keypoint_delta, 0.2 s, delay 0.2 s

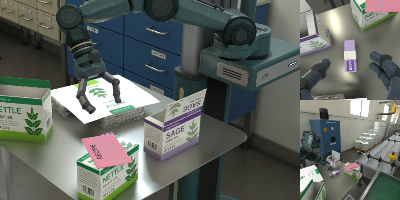R -97 544 1107, 41 77 -49, -85 12 -52, 58, tips 0 -37 122, 10 35 123, -10 36 123. Camera 666, 1 43 90, 100 -3 0

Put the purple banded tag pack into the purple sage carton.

R519525513467535523477499495t500500500i500500500m500500500
